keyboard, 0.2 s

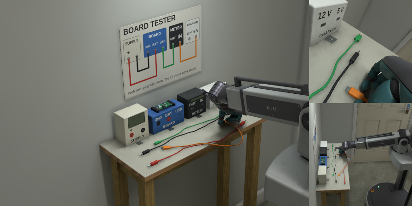R 258 1041 1809, -14 98 12, 76 3 65, 6, tips 17 30 104, 18 65 105, 6 37 87, -9 31 79, -18 32 70. Base. Camera 1041, -2 46 89, 100 4 0

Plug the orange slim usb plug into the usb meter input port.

> d1 f5 x1
